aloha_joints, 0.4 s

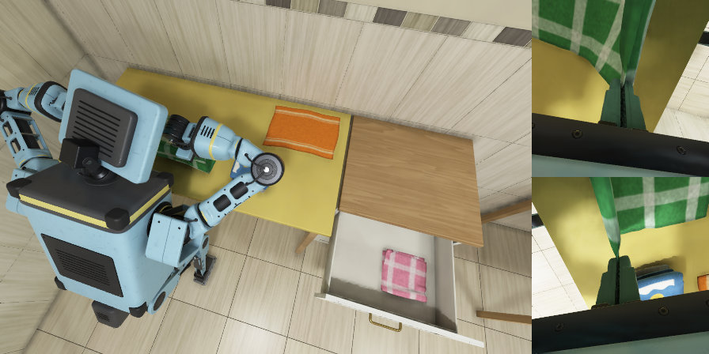R joints 153 46 -87 133 -67 93 -2, 365 -166 985, 14 0 -99, 99 0 14, 2. L joints 150 51 -84 135 113 -96 -4, 360 188 984, 13 0 -99, -99 0 -13, 3. Torso joints 301. Base. Camera -12 -561 1787, 41 13 -90, 29 -96 -1
[2.620, 0.883, -1.468, 2.355, 1.968, -1.668, -0.068, 0.02, 2.667, 0.805, -1.525, 2.325, -1.175, 1.618, -0.040, 0.02, 0.301, 0.000, 0.000, 0.000]

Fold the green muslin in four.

[2.612, 0.889, -1.471, 2.372, 1.963, -1.662, -0.058, 0.00, 2.660, 0.809, -1.529, 2.341, -1.184, 1.613, -0.029, 0.00, 0.301, 0.000, 0.000, 0.000]
